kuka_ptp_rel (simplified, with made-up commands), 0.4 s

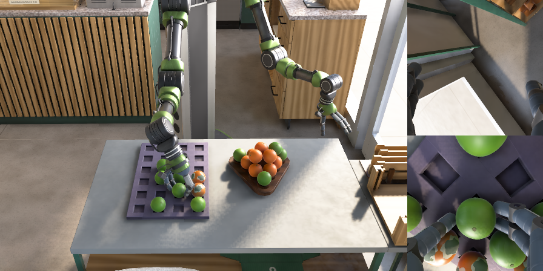R joints 41 45 54 33 -76 122, 632 -619 801, 0 0 -100, -97 -26 0, 46, tips 0 -32 145, 12 31 147, -12 31 146. L joints 0 25 72 0 -102 0, 687 221 704, 57 0 -82, -82 0 -57, 126, tips 0 75 145, 12 -74 147, -12 -74 147. Torso joints 510. Camera 1500 -1181 1781, -64 50 -59, 62 79 -1

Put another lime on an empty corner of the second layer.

R: PTP_REL {A1 -0.04, A2 0.23, A3 3.11, A4 0.37, A5 -3.51, A6 0.00}
R: GRIP(30.2)
R: SET_index({index_x 0.0, index_y -1.2, index_z 0.5})
R: SET_middle({middle_x 0.0, middle_y 0.1, middle_z 0.9})
